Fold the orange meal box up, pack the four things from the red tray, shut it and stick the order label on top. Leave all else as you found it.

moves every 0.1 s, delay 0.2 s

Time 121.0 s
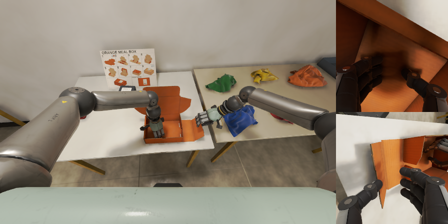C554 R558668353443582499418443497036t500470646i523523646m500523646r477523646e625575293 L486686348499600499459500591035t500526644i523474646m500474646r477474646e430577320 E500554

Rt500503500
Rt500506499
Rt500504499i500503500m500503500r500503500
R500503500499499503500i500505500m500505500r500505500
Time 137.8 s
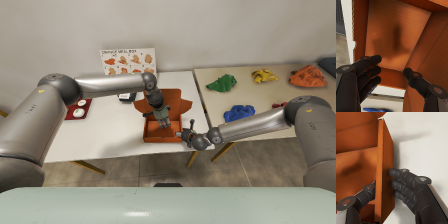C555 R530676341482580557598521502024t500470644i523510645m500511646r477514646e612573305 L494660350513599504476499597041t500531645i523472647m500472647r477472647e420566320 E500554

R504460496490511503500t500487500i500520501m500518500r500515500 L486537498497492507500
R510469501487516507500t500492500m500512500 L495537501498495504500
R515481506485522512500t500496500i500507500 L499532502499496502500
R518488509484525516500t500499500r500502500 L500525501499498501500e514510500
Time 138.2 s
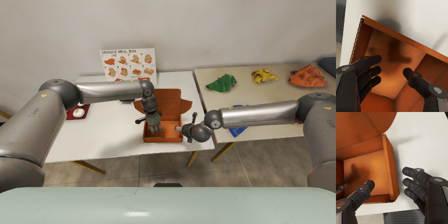C555 R531661339485586550597523489058t500456645i523531647m500531647r477533647e613570305 L484672348501600501464499593041t500530645i523472647m500472646r477472647e423570319 E500554

R519490510484526517500t500501500 L500520499
R519491510484526517500t500502500 L500512499
R518492509484526518500t500503500
R516492511484526518500t500504500 L499500499
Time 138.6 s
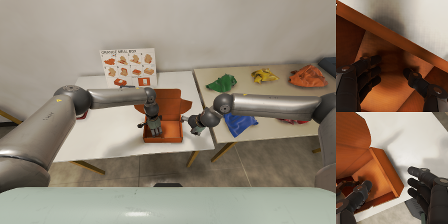C555 R538655342480592535579536451067t500452645i523538647m500537646r477538646e621566300 L483684348498600499461500592041t500530645i523472647m500472646r477472647e428576319 E500554

R514493512485525516500t500504500
R512494514484526515500t500504500
R511495516483526515500t500504500e504498496
R507496519482526515500
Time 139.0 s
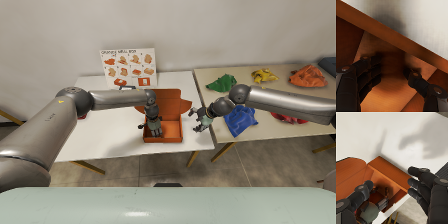C555 R546652348466591523538535414064t500456645i523538647m500537646r477538646e629565291 L483685348498600500461500592041t500530645i523472647m500472646r477472647e428577319 E500554

R505497522482525514500t500503500
R502498523481525514500
R501498524480525514500
R500498525480526513500
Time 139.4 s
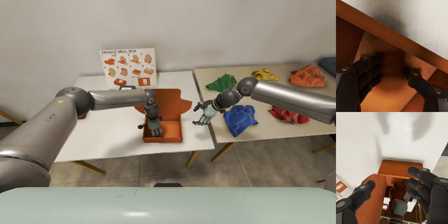C555 R549650355454588515500517401061t500459645i523538647m500537646r477538646e629565291 L483685348499600500461500592041t500530645i523472647m500472646r477472647e428576319 E500554

R500499524481525513500
R500499521483522512500
R501499518485519510500
R500499510491512506500
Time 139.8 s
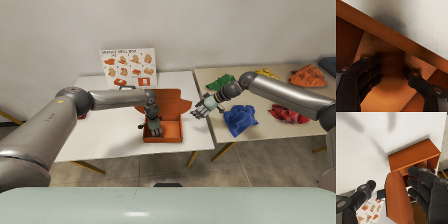C555 R549650367440579510459480411060t500460645i523538647m500537646r477538646e624570296 L483685348499600500461500592041t500530645i523472647m500472646r477472647e428576318 E500554

R499499503497505502500
hold
hold
hold
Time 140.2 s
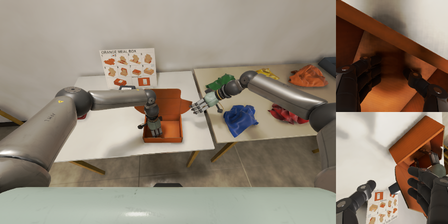C555 R549649371435575510448466421060t500460645i523538647m500537646r477538646e622572296 L483685348499600500461500592041t500530645i523472647m500472646r477472647e428576318 E500554

R500499499500500500500
L499500499
L499503499
L499505499
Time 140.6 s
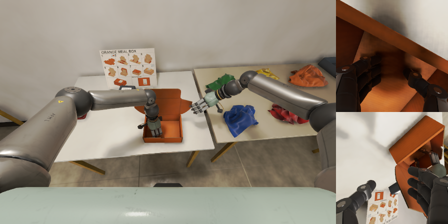C555 R550649372435575510448467421060t500460645i523538647m500537646r477538646e622572296 L483685348499600500461500592041t500530645i523472647m500472646r477472647e428576318 E500554

L500506499
L499508499
L499509499
hold
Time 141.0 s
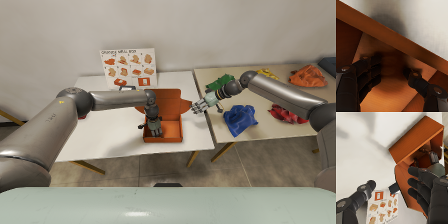C555 R550649372435575511448467421060t500460645i523538647m500537646r477538646e622572297 L483686349499600500461500592041t500530645i523472646m500472646r477472646e428577319 E500554

L499510498
Lm500501501
hold
Lr500500501
hold
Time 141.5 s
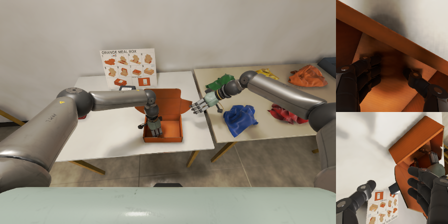C555 R550649372435575511448467421060t500460645i523538647m500537646r477538646e622572298 L483686350499600500461500592041t500530645i523472646m500472646r477472646e428577319 E500554

Li500500501
R496499499
R487498496500501500500
R478497494500502500500 Li500500501
R471496493501502500500
R469495490501502500500 Lt500499501r500500502
R475497483500502500500 Lm500501501
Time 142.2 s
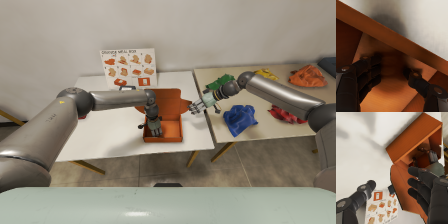C555 R543649371435575512447467422060t500460645i523538647m500537646r477538646e621574297 L483686349499600499461500592040t500530645i523472647m500472646r477472646e428577319 E500554

R481498477
R486500471500501500500
R486502468 Lr500500501
R478502471e503503495 Lt500499500
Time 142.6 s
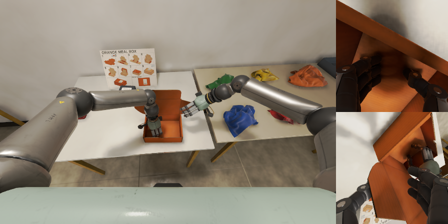C555 R534648364436575514445467423060t500460645i523538647m500537646r477538646e623575295 L483686349499600499461500592040t500530645i523472647m500472647r477472647e428577319 E500554

R469500480t500503500
R464497495t500504500
R465495509t500505500 Lr500499501
R471495517
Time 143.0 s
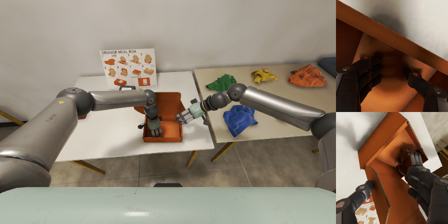C555 R525648353436576514444468423062t500457645i523538647m500537646r477538646e624577293 L483686350499600499461500592040t500530645i523472647m500472647r477472647e428577319 E500554

R477496521t500506500
R483499523
R487500523
R492502522
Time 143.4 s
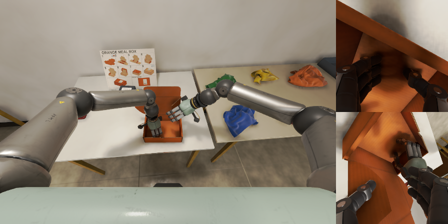C555 R514647359436576514445467423059t500461645i523538647m500537646r477538646e615579301 L483686350499600499461500592040t500530645i523472647m500472647r477472647e428577319 E500554

R496502518t500499500 Li500499500
R498501510
R500500501t500497500
R504499489t500496500
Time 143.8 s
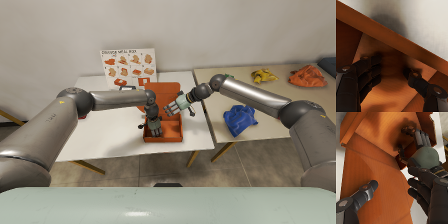C555 R511647367436575514445467423055t500464645i523538647m500537646r477538646e608579306 L483686350499600499461500592040t500530645i523472647m500472647r477472647e428577319 E500554

R508499480t500495500 Lm500501500r500499501
R513499473t500495500 Lt500499499r500499500
R516499471t500495500 Lm500501500
R520499474
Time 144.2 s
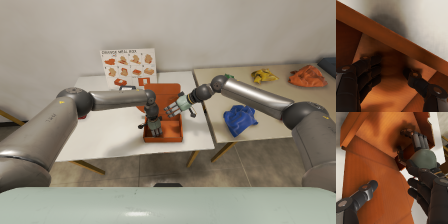C555 R512647364436575514445467423057t500463645i523538647m500537646r477538646e612579303 L483686350500600499461500592040t500530645i523472647m500472647r477472647e428577319 E500554

R522500479t500497500
R523501484t500499500 Lt500499500
R524500484t500501500 Lt500497500i500501500r500501500
R529496474e527487474 Lt500495500i500503500m500503500r500502500
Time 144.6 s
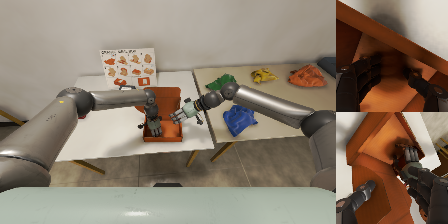C555 R520647353436575514445468423061t500459645i523538647m500537646r477538646e622579295 L483686350499600499461501592041t500530644i523472646m500472646r477472646e428577319 E500554

R531492467
R526491469 L499510498
R516494478
R506497490
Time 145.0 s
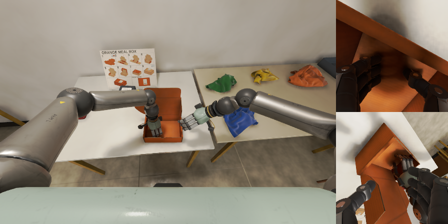C555 R533645342436575514445468423060t500459645i523538647m500537646r477538646e633574283 L483686349499600499461500592040t500530644i523472646m500472646r477472646e428577319 E500554

hold
L499511499t500496499i500502500m500502500
hold
L499510498t500497500
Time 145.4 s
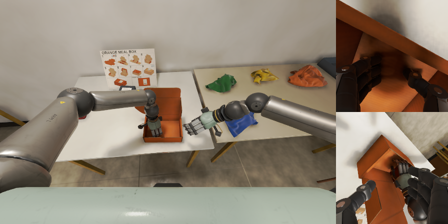C555 R537644336436575514445468423060t500460645i523538647m500537646r477538646e637571278 L483686350499600499461500592040t500529645i523472646m500472646r477472646e428577320 E500554

Lt500497500
Lt500496500m500503500r500502500
R495501500500499498500t500502500i500498500m500498500r500498500 L499507498t500497500m500502500
R485503501501496491500t500506500i500495500m500495500r500495500 L499497498501500499500t500501500i500498500m500499500r500498500
R474506501502494483500t500509500 L500484498502500499500t500507501i500493501m500493501r500493501
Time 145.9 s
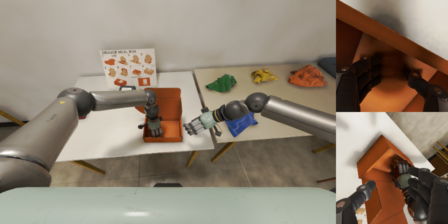C555 R537644336436576514445468423060t500460645i523538647m500537646r477538646e637571278 L483686350499600499461500592039t500529644i523472646m500472646r477472646e428577319 E500554

R462508500503491476500t500505500i500495500m500495500r500495500 L500466499502500498500t500511501i500489501m500489501r500489501
R456510500503489472500t500505500i500495500m500495500r500495500e429498572 L499454497503501497500t500510500i500491500
R456515506503487471500t500505500i500495500m500495500r500495500e413485573 L493453497504501495500
R460521513502487472500t500502500i500499500m500499500r500499500e405483560 L485459499504499492500
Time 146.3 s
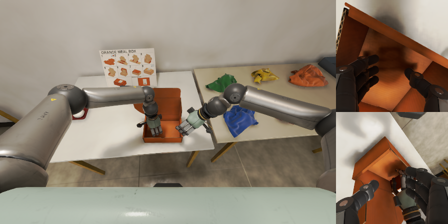C555 R524647336457590510447484416049t500466645i523533647m500533647r477533647e624574292 L483677348501600502461499592052t500535645i523466647m500466647r477466647e424574318 E500554

R469528521500487477500i500499500m500499500r500499500e413484541 L471466502505497487500t500502500e442480478
R478535527498488484500e425491525 L458471503506496481500e425484460
R488540524497493490500t500503500i500498500m500498500r500498500e445505510 L448477504505495479500e423492446
R495542513497499494500t500502500 L445482507503493478500e435495442
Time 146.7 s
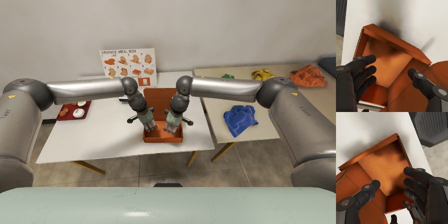C555 R510661345493600504464502407044t500468645i523530647m500530647r477530647e581567320 L473659349520597511458499591059t500539645i523462646m500462647r477462647e397563308 E500554

R500541506498502497500t500503500 L444486510500490479500
R502536503499503498500t500500501m500500501 L447492513496490481500
R502529501499503499500t500501500m500499500 L461494522495491482500
R501524500t500499500m500499500 L477494531494492483500
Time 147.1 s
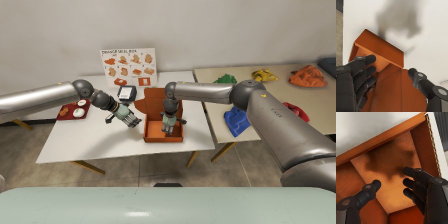C555 R510675350500600501464500407040t500470645i523529647m500528647r477529647e571572321 L453653353544588515449511585060t500540645i523462646m500462647r477462647e378561291 E500554

R501515500t500500499m500500499 L491493533495494486500
Rt500500499 L501495527497497490500
Rt500501500 L504496516499499495500
Rt500500501
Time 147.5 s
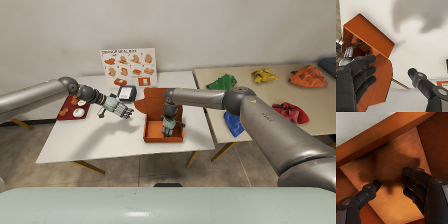C555 R510684350500600499463500407040t500470645i523528647m500528646r477528647e566578319 L444650366562577514445530578060t500540645i523462646m500462647r477462647e376563288 E500554

L501498499500499500500
R500499498
hold
hold
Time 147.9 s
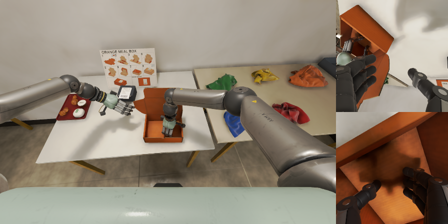C555 R509684350500600500463500407040t500470645i523528647m500528646r477528647e566578319 L445649369564575514445532577060t500540645i523462646m500462647r477462647e378564291 E500554

hold
R503499498 L503500498
hold
L502499499
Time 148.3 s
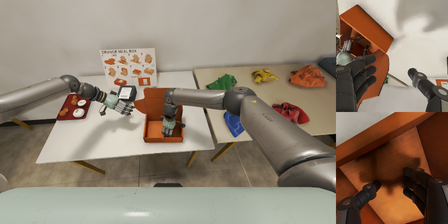C555 R509684350500600500463500407040t500470645i523528647m500528646r477528647e566578319 L445649369564575514445532577060t500540645i523462646m500462647r477462647e378564290 E500554

hold
hold
R501500499
R501502499
R501505498
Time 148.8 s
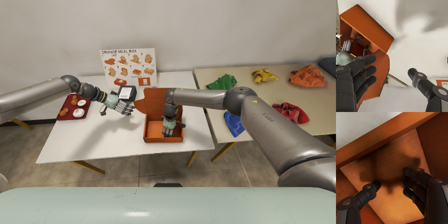C555 R510684350500600500463500407040t500470645i523528647m500528646r477528647e567578319 L445650369564575514445532577060t500540645i523462646m500462647r477462647e379564291 E500554

R501506498
R501506499
R501508499
R501509498t500499500
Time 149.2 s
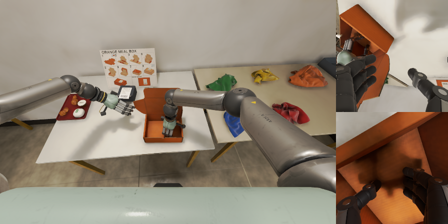C555 R510686350500600500462500407040t500471645i523529647m500528646r477528647e566579319 L445650369564575514445532577060t500540645i523462646m500462647r477462647e378564291 E500554

Ri500499500
Rt500499500
R501509499m500500501
Ri500499501
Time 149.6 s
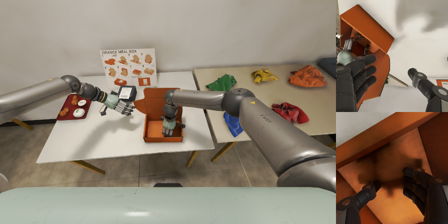C555 R510686351500600500462500407040t500471645i523529646m500528646r477528646e565579319 L445650369564575514445532577060t500540645i523462646m500462647r477462647e379564292 E500554

Rt500502500
Rt500505499i500498500m500498500r500498500
L503499500
R501509498 L512498499
L522497497
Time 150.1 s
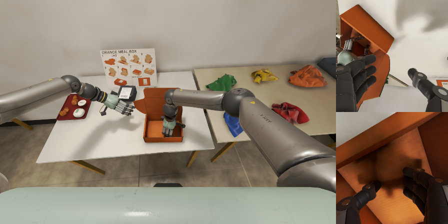C555 R510686351500600500462500407040t500471644i523529646m500528646r477528646e565579319 L445650369564576514445532577060t500540645i523462646m500462647r477462647e379564292 E500554

L530497497
L533496496
L529497491
R501509498 L524498484
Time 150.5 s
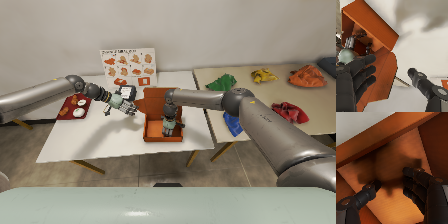C555 R510686351500600499463500407039t500472644i523529646m500528646r477528646e565579319 L453649368564576514445532577060t500540645i523462646m500462647r477462647e380565293 E500554

L516499476e494499493
L514501468
R501509498501500500500 L519501468t500499500
L529501473499501499500t500497500
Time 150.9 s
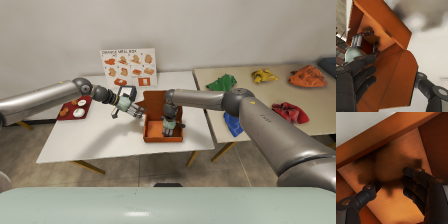C555 R510686351500600499463499407039t500472644i523529646m500528646r477528646e565579319 L463648362564576514445532577061t500541645i523462646m500462647r477462647e379566292 E500554

L536498490t500496500
L538495505t500495500
R501510499 L532495515t500495500
L526496520t500494500
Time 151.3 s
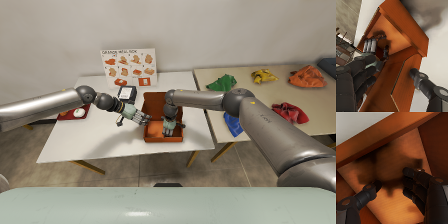C555 R510686351500600500463500407038t500472644i523528646m500528646r477528646e566579320 L475648353564576514445532577063t500542645i523462646m500462647r477462647e381568293 E500554

L519498523
L513500524
L509501523
L505502520
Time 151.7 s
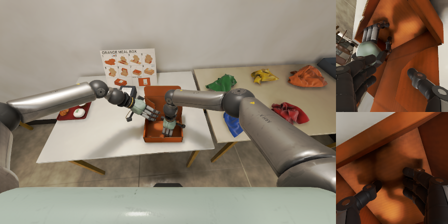C555 R509686351500600500463500407038t500472644i523528646m500528646r477528646e565579320 L484647359564575513446533577058t500538645i523462646m500462647r477462647e387570299 E500554

L503501512t500501500
L501500503t500503500
L497499491t500504500
L493499481t500505500e487496490
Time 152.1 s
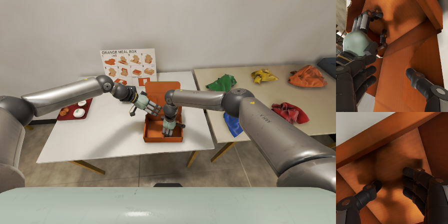C555 R509686351500600500463500407038t500472644i523528646m500528646r477528646e565579319 L486648367564575513446533577055t500535645i523462646m500462647r477462647e392570304 E500554

L488499474t500505500
L486498472t500505500
L482500473t500505501
L478500477
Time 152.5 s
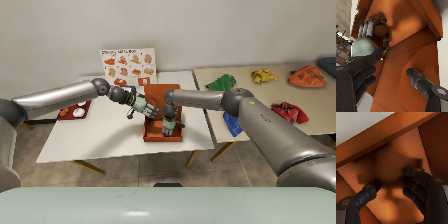C555 R509686351500600500463500407038t500472644i523528646m500528646r477528646e565579319 L482648359564575514446532577058t500538645i523462646m500462647r477462647e384569297 E500554

L477501483t500502500
L477500485t500499500
L473496476
L469492467t500498500
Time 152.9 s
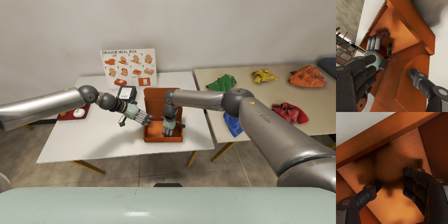C555 R509686351500600500463500407038t500472644i523528646m500528646r477528646e565579319 L474648350564575514446532577062t500542645i523462646m500462647r477462647e378567290 E500554

L473492468
L482494476
L492496488
R502509499
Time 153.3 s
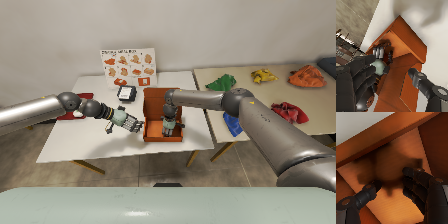C555 R510686351500600500463500407037t500473644i523528646m500528646r477528646e565579320 L462645339565575514446532578061t500541645i523462646m500462647r477462647e369563276 E500554

L502500500
hold
R502508498 L499500499500500501500t500501500i500498500m500498500r500498500
R502500498 L491499494499498502500t500505500i500495500m500494500r500494500
